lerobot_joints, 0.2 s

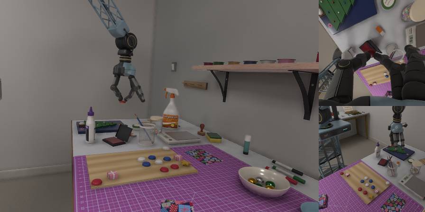R joints -31 34 -8 101 6 46 50, 663 294 222, -1 0 -100, 88 -48 -1, 6, tips 0 -15 176, 30 98 175, 0 14 178, -30 104 173. Torso joints 520. Camera 329 -695 344, 48 86 -15, 88 -48 7
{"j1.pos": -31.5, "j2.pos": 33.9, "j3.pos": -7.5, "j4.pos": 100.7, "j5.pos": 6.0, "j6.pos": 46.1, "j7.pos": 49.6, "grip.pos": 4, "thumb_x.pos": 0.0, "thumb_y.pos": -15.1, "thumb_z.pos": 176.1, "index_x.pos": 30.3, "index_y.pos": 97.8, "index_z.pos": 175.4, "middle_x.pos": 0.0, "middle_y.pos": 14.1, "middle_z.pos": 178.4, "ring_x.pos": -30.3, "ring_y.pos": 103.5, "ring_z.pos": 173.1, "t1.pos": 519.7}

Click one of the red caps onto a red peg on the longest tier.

{"j1.pos": -35.7, "j2.pos": 35.3, "j3.pos": -6.7, "j4.pos": 100.0, "j5.pos": 5.7, "j6.pos": 45.4, "j7.pos": 52.9, "grip.pos": 0, "thumb_x.pos": 0.0, "thumb_y.pos": -7.0, "thumb_z.pos": 173.0, "index_x.pos": 30.3, "index_y.pos": 97.4, "index_z.pos": 175.6, "middle_x.pos": 0.0, "middle_y.pos": 1.4, "middle_z.pos": 173.4, "ring_x.pos": -30.3, "ring_y.pos": 109.1, "ring_z.pos": 169.4, "t1.pos": 519.6}
